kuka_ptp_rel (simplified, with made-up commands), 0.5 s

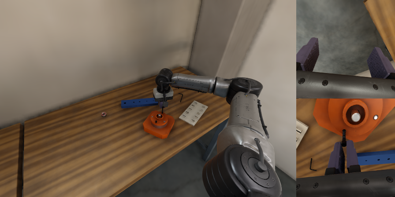R joints 104 111 -108 104 -96 87 -122, 256 -660 985, 0 0 -100, 90 44 0, 8. L joints 101 27 -86 97 101 -98 71, 517 82 1158, 0 0 -100, 0 -100 0, 94. Torso joints 358. Base. Head -75 40. Camera 182 -82 1517, 20 -74 -65, -97 -26 0

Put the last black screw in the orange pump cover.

R: PTP_REL {A1 -0.96, A2 -0.64, A3 -4.28, A4 -0.96, A5 -0.71, A6 -5.17, A7 0.13}
R: GRIP(0.3)
